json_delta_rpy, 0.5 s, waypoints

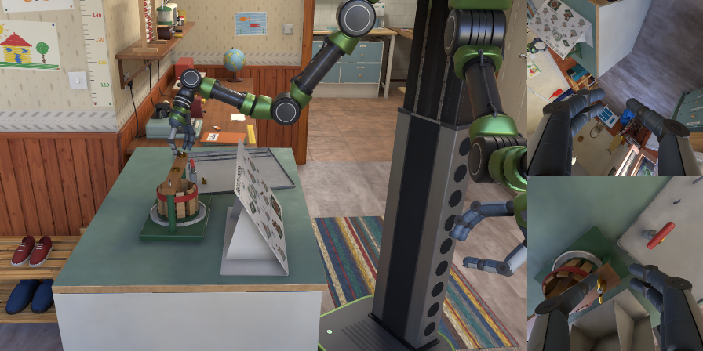R 598 -494 207, -1 -1 -100, -88 -47 1, 43, tips 0 -32 146, 12 28 147, -12 28 147. L 570 629 393, 38 -66 -64, 30 75 -59, 30, tips 0 24 145, 12 -23 147, -12 -23 147. Base. Camera 1191 1013 790, -49 -78 -39, -85 52 2

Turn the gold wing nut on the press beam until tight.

{"right": {"position": {"x": -19.9, "y": -10.3, "z": -3.9}, "rotation": {"roll": -0.1, "pitch": 0.0, "yaw": -0.2}, "grip": 0.24, "thumb": {"thumb_x": 0.0, "thumb_y": 7.8, "thumb_z": -2.0}, "index": {"index_x": 0.0, "index_y": 0.1, "index_z": -0.1}, "middle": {"middle_x": 0.0, "middle_y": 0.7, "middle_z": -0.1}}, "left": {"position": {"x": -0.3, "y": -0.2, "z": 0.1}, "thumb": {"thumb_x": 0.0, "thumb_y": 0.1, "thumb_z": 0.0}, "index": {"index_x": 0.0, "index_y": -0.5, "index_z": -0.1}, "middle": {"middle_x": 0.0, "middle_y": 0.3, "middle_z": -0.1}}}
